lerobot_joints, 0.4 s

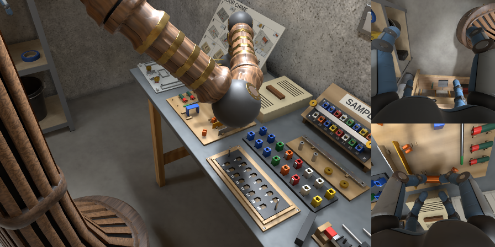R joints 73 50 -96 103 50 -94 26, 593 -369 75, 0 1 -100, 100 9 0, 51, tips 0 -35 179, 35 0 179, 0 35 179, -35 0 179. L joints 3 75 94 125 -75 -96 -15, 293 652 278, 0 0 -100, 39 -92 0, 195, tips 0 110 179, 110 0 179, 0 -110 179, -110 0 179. Torso joints 532. Base. Camera -300 -779 788, 61 43 -66, 57 -82 0
{"right_j1.pos": 73.3, "right_j2.pos": 49.6, "right_j3.pos": -95.8, "right_j4.pos": 103.3, "right_j5.pos": 49.6, "right_j6.pos": -94.0, "right_j7.pos": 25.7, "right_grip.pos": 26, "right_thumb_x.pos": 0.0, "right_thumb_y.pos": -35.3, "right_thumb_z.pos": 178.9, "right_index_x.pos": 34.8, "right_index_y.pos": -0.1, "right_index_z.pos": 178.8, "right_middle_x.pos": -0.1, "right_middle_y.pos": 35.5, "right_middle_z.pos": 179.0, "right_ring_x.pos": -35.2, "right_ring_y.pos": 0.2, "right_ring_z.pos": 178.5, "left_j1.pos": 2.7, "left_j2.pos": 74.8, "left_j3.pos": 93.7, "left_j4.pos": 125.3, "left_j5.pos": -75.3, "left_j6.pos": -95.8, "left_j7.pos": -15.0, "left_grip.pos": 100, "left_thumb_x.pos": 0.0, "left_thumb_y.pos": 109.8, "left_thumb_z.pos": 178.8, "left_index_x.pos": 109.8, "left_index_y.pos": 0.0, "left_index_z.pos": 178.8, "left_middle_x.pos": 0.0, "left_middle_y.pos": -109.8, "left_middle_z.pos": 178.8, "left_ring_x.pos": -109.8, "left_ring_y.pos": 0.0, "left_ring_z.pos": 178.8, "t1.pos": 532.0, "forward.pos": 0.0, "left.pos": 0.0, "turn_left.pos": 0.0}

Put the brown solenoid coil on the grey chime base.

{"right_j1.pos": 73.3, "right_j2.pos": 49.5, "right_j3.pos": -96.1, "right_j4.pos": 103.2, "right_j5.pos": 49.1, "right_j6.pos": -93.8, "right_j7.pos": 25.7, "right_grip.pos": 26, "right_thumb_x.pos": 0.0, "right_thumb_y.pos": -35.2, "right_thumb_z.pos": 178.9, "right_index_x.pos": 34.8, "right_index_y.pos": -0.1, "right_index_z.pos": 179.0, "right_middle_x.pos": -0.1, "right_middle_y.pos": 35.6, "right_middle_z.pos": 178.9, "right_ring_x.pos": -35.3, "right_ring_y.pos": 0.2, "right_ring_z.pos": 178.5, "left_j1.pos": 2.7, "left_j2.pos": 74.7, "left_j3.pos": 93.7, "left_j4.pos": 125.3, "left_j5.pos": -75.2, "left_j6.pos": -95.8, "left_j7.pos": -15.0, "left_grip.pos": 100, "left_thumb_x.pos": 0.0, "left_thumb_y.pos": 109.8, "left_thumb_z.pos": 178.8, "left_index_x.pos": 109.9, "left_index_y.pos": 0.0, "left_index_z.pos": 178.8, "left_middle_x.pos": 0.0, "left_middle_y.pos": -109.9, "left_middle_z.pos": 178.8, "left_ring_x.pos": -109.9, "left_ring_y.pos": 0.0, "left_ring_z.pos": 178.8, "t1.pos": 532.1, "forward.pos": 0.0, "left.pos": 0.0, "turn_left.pos": 0.0}
